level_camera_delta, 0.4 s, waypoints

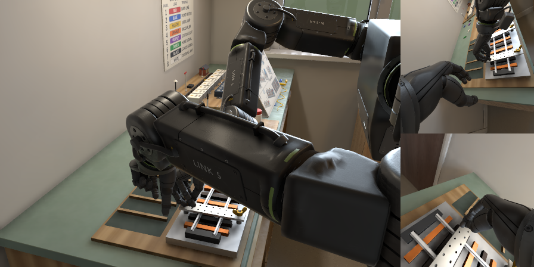R -24 450 633, -1 99 -13, -100 0 8, 0, tips 6 38 102, 16 29 100, 4 49 105, -11 56 104, -24 41 92. L -63 341 489, 0 100 0, 31 0 -95, 36, tips 12 -15 105, 20 -63 105, 6 -64 105, -9 -34 55, -18 -33 50. Base. Camera 514, 0 41 91, 100 0 0

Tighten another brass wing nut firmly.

R499500500500501500500t499498500i500501501m500502500r500501500l500502500 L500500500500500500501t499499499i500500500m500500500r500500500l500500500 B500500500
